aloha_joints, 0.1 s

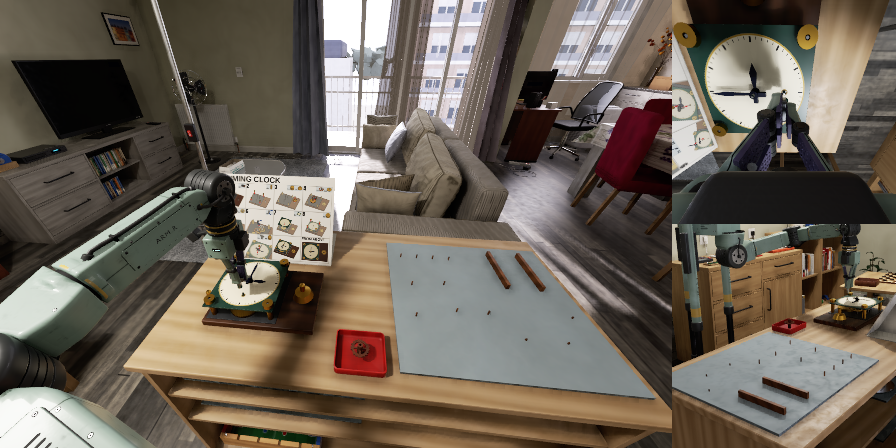R joints -66 99 82 95 -99 -98 74, 730 161 143, 0 1 -100, -97 25 0, 3. Torso joints 587. Base. Camera 243 -15 605, 82 -13 -56, -16 -99 0
[-1.144, 1.723, 1.423, 1.655, -1.724, -1.705, 1.294, 0.02, 0.587, 0.000, 0.000, 0.000]

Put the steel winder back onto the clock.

[-1.146, 1.712, 1.431, 1.663, -1.719, -1.694, 1.288, 0.00, 0.586, 0.000, 0.000, 0.000]
